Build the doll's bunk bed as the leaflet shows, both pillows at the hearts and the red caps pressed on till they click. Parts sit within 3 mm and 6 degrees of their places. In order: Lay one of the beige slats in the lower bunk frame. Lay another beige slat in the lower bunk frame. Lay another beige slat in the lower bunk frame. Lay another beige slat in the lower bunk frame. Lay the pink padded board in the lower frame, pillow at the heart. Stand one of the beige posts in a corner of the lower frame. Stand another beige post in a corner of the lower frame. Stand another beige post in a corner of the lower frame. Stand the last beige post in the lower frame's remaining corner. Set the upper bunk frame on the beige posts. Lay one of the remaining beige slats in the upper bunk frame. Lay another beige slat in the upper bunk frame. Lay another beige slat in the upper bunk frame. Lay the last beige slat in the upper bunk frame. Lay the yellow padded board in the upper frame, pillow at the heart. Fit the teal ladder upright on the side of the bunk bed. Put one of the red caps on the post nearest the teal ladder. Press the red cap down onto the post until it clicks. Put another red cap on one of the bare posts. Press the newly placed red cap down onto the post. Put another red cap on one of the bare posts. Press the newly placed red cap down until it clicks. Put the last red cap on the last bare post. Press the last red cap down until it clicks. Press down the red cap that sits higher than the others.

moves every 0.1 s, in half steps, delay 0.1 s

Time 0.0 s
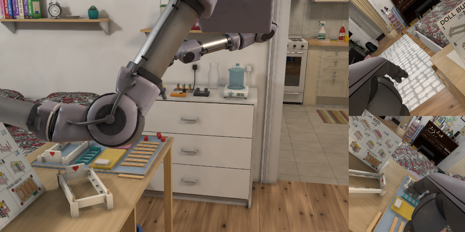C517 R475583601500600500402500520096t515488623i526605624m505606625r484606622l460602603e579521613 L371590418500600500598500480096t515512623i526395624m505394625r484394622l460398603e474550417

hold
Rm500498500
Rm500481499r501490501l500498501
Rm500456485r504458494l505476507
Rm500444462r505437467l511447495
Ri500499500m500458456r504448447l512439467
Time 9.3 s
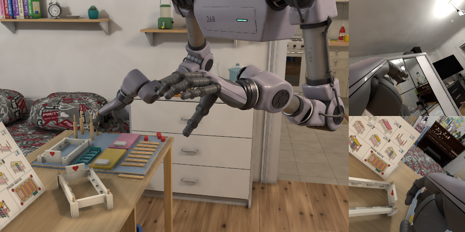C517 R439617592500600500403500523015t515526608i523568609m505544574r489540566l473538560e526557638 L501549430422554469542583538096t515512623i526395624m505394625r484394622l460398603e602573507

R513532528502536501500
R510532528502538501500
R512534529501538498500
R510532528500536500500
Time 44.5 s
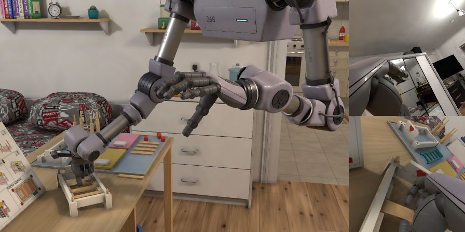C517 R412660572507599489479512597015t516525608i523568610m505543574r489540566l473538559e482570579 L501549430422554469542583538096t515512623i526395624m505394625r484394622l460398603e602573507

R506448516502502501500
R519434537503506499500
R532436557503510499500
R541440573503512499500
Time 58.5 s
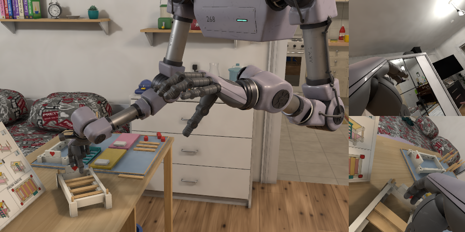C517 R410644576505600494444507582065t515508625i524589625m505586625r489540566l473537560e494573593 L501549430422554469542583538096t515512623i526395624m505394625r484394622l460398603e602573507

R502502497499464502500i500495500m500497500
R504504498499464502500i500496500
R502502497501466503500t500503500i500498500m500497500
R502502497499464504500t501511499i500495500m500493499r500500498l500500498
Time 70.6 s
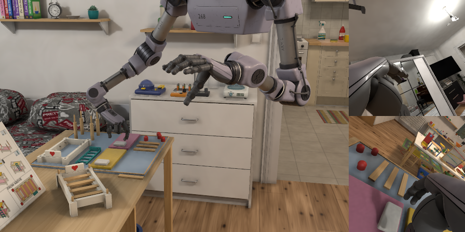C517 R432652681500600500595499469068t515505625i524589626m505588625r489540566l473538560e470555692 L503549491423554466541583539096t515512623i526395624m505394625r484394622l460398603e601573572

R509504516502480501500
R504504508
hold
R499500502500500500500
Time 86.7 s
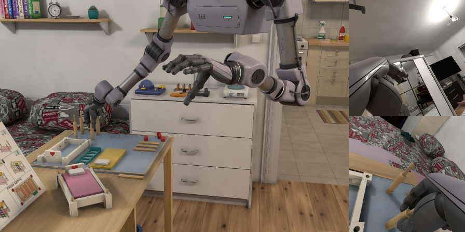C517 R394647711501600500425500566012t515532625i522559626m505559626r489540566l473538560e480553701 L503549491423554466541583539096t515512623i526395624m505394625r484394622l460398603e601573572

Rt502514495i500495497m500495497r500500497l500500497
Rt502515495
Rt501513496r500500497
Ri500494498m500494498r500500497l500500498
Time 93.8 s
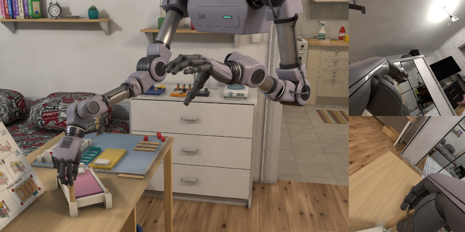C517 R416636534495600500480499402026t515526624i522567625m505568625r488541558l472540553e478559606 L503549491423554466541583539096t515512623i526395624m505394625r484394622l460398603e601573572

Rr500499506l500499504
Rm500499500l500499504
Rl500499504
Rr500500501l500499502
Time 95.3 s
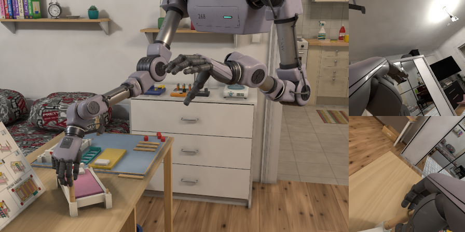C517 R416636533495600500480499402030t515525624i522569625m505569625r489540566l473537559e478558606 L503549491423554466541583539096t515512623i526395624m505394625r484394622l460398603e601573572

R498454499
R500432500
R501420506500502500500
R496412524502508497500
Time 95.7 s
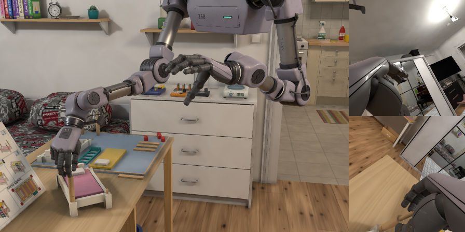C517 R416623534495600499480498402030t515525624i522569625m505569625r489540566l473537559e483561608 L503549491423554466541583539096t515512623i526395624m505394625r484394622l460398603e601573572

R495416547504518493500
R493418565506524492500
R493424575505528489500
R491432585506532487500
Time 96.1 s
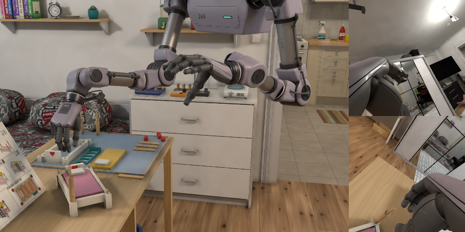C517 R416608543499600502467502405030t515525624i522569625m505569625r489540566l473537559e486564612 L503549491423554466541583539096t515512623i526395624m505394625r484394622l460398603e601573572

R491444593506534487500
R491462597508536488500
R492478598508538488500
R493490601507538490500
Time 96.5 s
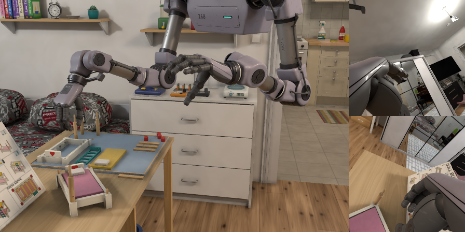C517 R414597562508600505446509417030t515525624i522569625m505569625r489540566l473537559e487568621 L503549491423554466541583539096t515512623i526395624m505394625r484394622l460398603e601573572

R494496602507538490500
R493500601507538490500
R491500600507538490500
R486502604506538492500
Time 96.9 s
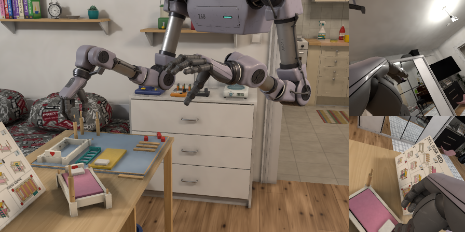C517 R412596586517598506424517438030t515525624i522569625m505569625r489540566l473537559e485572642 L503549491423554466541583539096t515512623i526395624m505394625r484394622l460398603e601573572

R483504604507536493500
R477508607506538494500
R472512607506538494500
R472512607507538497500
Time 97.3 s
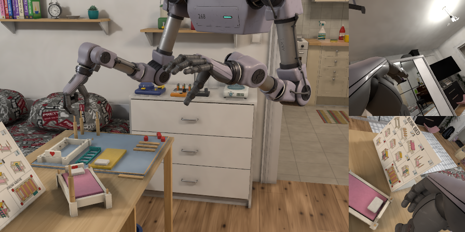C517 R408598607523597504411522461030t515525624i522569625m505569625r489540566l473537559e479570664 L503549491423554466541583539096t515512623i526395624m505394625r484394622l460398603e601573572

R471512608507538497500
R472512607507538497500
R472512607507538497500
R476514609507540497500
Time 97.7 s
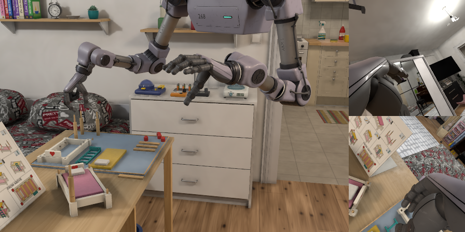C517 R403600627525597502405525485030t515525624i522569625m505569625r489540566l473537559e475562682 L503549491423554466541583539096t515512623i526395624m505394625r484394622l460398603e601573572

R480516607506540499500
R483520604506538502500
R486520604506538502500
R491522604506540502500
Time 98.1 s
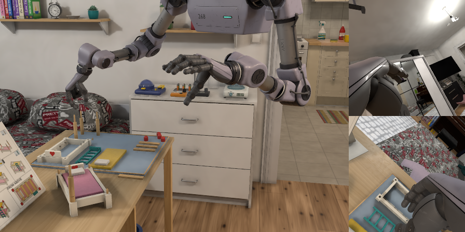C517 R398604648526597499404526512030t515525624i522569625m505569625r489540566l473537559e469546702 L503549491423554466541583539096t515512623i526395624m505394625r484394622l460398603e601573572

R491522604507540504500
R492524603507538504500
R493524601507538504500
R493524604507538504500
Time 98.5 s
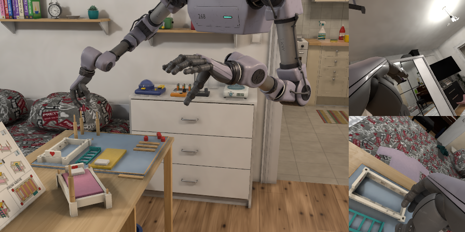C517 R396608670523597497411522539030t515525624i522569625m505569625r489540566l473537559e465528714 L503549491423554466541583539096t515512623i526395624m505394625r484394622l460398603e601573572

R494528607507538504500
R493532608507536504500
R494534602506532506500
R496538603507530507500
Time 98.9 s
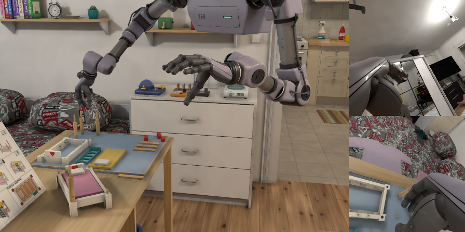C517 R394614691519598495424518562030t515525624i522569625m505569625r489540566l473537559e463518718 L503549491423554466541583539096t515512623i526395624m505394625r484394622l460398603e601573572

R497540606507530507500
R497542606507530507500
R496540603506530509500
R500538594508532510500
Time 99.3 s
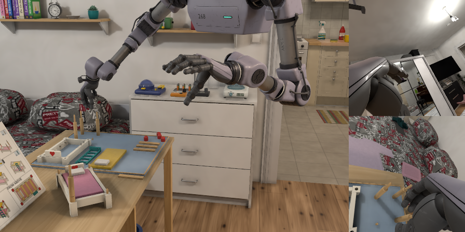C517 R393624716512599496440510579030t515525624i522569625m505569625r489540566l473537559e469527717 L503549491423554466541583539096t515512623i526395624m505394625r484394622l460398603e601573572

R507532579508532510500
R517524554507534512500
R522514532507532512500
R520506513506526509500
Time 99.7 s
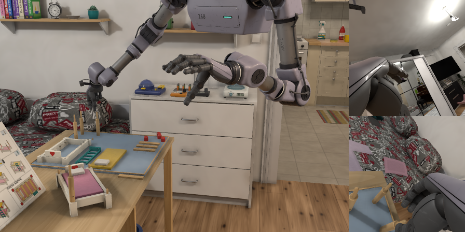C517 R394628728505600498457504590030t515525624i522569625m505569625r489540566l473537559e471533715 L503549491423554466541583539096t515512623i526395624m505394625r484394622l460398603e601573572

R517504507504518508500
R508502503504510505500
hold
hold
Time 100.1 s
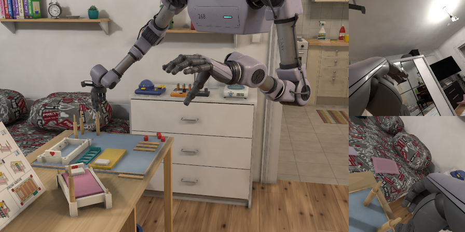C517 R397629729500600501468499595030t515525624i522569625m505569625r489540566l473537559e474535715 L503549491423554466541583539096t515512623i526395624m505394625r484394622l460398603e601573572

hold
R502524501498500499500t500499500i500501500m500501500
R502550501
R504566498497500501500
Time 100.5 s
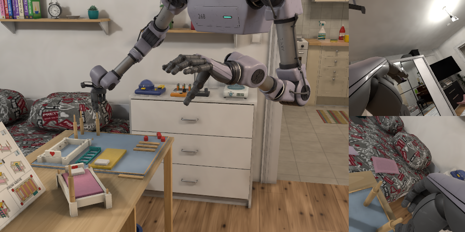C517 R397632730501600500468500595030t515524624i523570625m505570625r489540566l473537559e474537713 L503549492423554466541583539096t515512623i526395624m505394625r484394622l460398603e601573572

R501564498
R500556500
R501546498
R501526498
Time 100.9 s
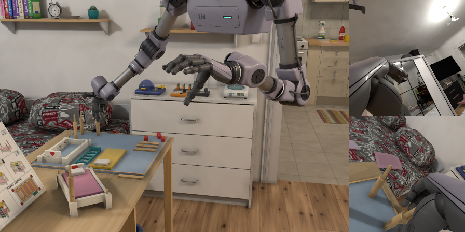C517 R397645729500600499468501595032t515524624i523570625m505570625r489540566l473537559e474551700 L503549491423554466541583539096t515512623i526395624m505394625r484394622l460398603e601573572

R500512500
hold
hold
Rt500502500i500498500m500498500
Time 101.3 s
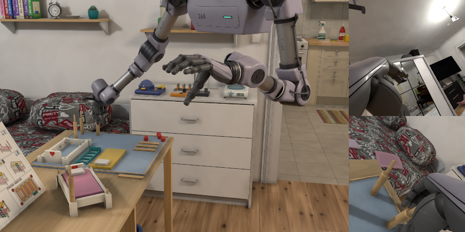C517 R397647729500600499468501595031t515524624i523570625m505570625r489540566l473537559e474553698 L503549491423554466541583539096t515512623i526395624m505394625r484394622l460398603e601573572

Rt500505500i500495500m500495500
Rt500505500m500495500
Rt500505500i500495500m500494500
Rt500505500i500495500m500494500
Ri500495500m500494500
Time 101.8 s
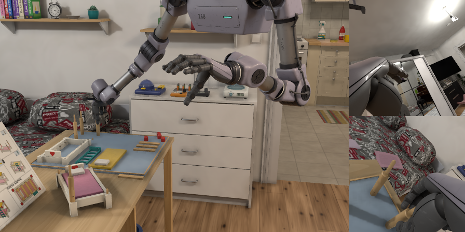C517 R397647729500600499468501595018t515530624i522564625m505563626r489540566l473537559e474553698 L503549491423554466541583539096t515512623i526395624m505394625r484394622l460398603e601573572

Rt500504500i500495500m500494500
Rt500505500i499495500m500494500
Rt499500500i499494500m500500499
Rt500504498i500498499m500497498
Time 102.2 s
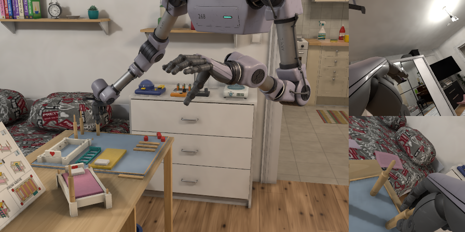C517 R397647729500600499468501595012t515531625i521559626m505559626r489540566l473537559e474552698 L503549491423554466541583539096t515512623i526395624m505394625r484394622l460398603e601573572

R500500500t501511496i500496498m500495497r500500498l500500499
Rt502516496i500496498m500493498r500500497l500500497
Rt502514496
Ri500494498r500500497
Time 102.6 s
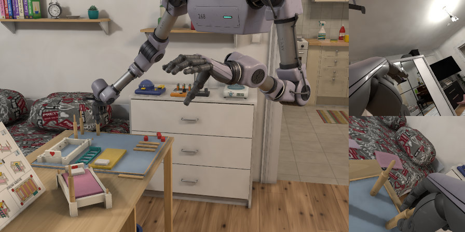C517 R397647729500600499468501595011t515533624i522560626m505558626r489540563l473537557e474552698 L503549491423554466541583539096t515512623i526395624m505394625r484394622l460398603e601573572

Rm500493497r500500497l500500498
Rt501511497l500500498
Rr500500497l500500498
R500498500l500501498
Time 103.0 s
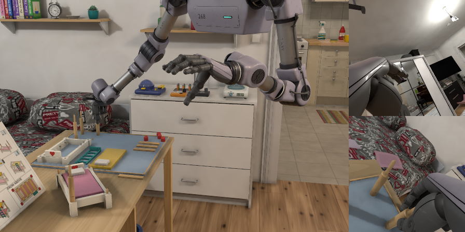C517 R397647729500600499468501595011t515533624i522559625m505558626r489540560l473537555e474552698 L503549491423554466541583539096t515512623i526395624m505394625r484394622l460398603e601573572

R500484500
R499470497500498500500t501512496m500494497r500501498l500501498
R498462474500492500500
R498466446500484500500
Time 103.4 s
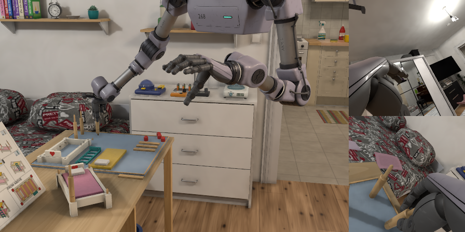C517 R397642728500600500466500594010t515533624i522559625m505558625r488541558l473539552e475549704 L503549492423554466541583539096t515512623i526395624m505394625r484394622l460398603e601573572

R495474417500474500500t501514495i499493497m500493497r500501498l500501499
R493480399498468499500t501516495i499492497
R493482392498466499500t501517494i499491497m500492496r500501499l500501499
R493484387500464500500r500501500l500501499
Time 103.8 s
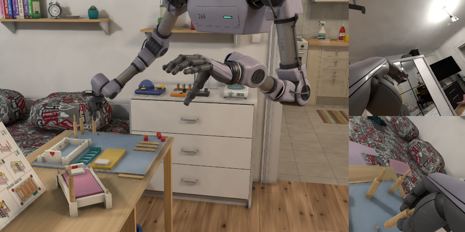C517 R396637708500600500447500585010t515533624i522559625m505558625r488542556l472540551e479548706 L503549491423554466541583539096t515512623i526395624m505394625r484394622l460398603e601573572

R494484390500464500500r500501500
R491484391498466499500
R491484391498466499500
R493486392500466500500t501512497i500494498m500494498
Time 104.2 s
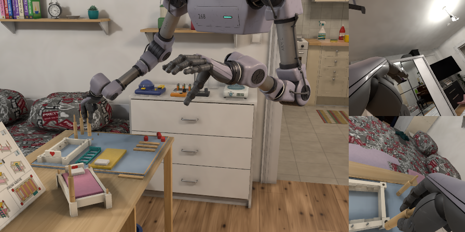C517 R395634688500600500430500572010t515534624i521559625m505558625r488543556l472540551e481552703 L503549491423554466541583539096t515512623i526395624m505394625r484394622l460398603e601573572

R492488389500466500500
R493488392500466500500
R490488392497466501500
R493490392497466501500
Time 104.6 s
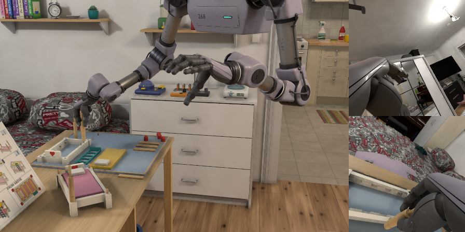C517 R393631663500600500413500550010t515533624i522559625m505558626r488543556l472540551e484561690 L503549491423554466541583539096t515512623i526395624m505394625r484394622l460398603e601573572

R493492395500466500500
R492494396500466500500
R493496395500466500500
R492496396500468500500
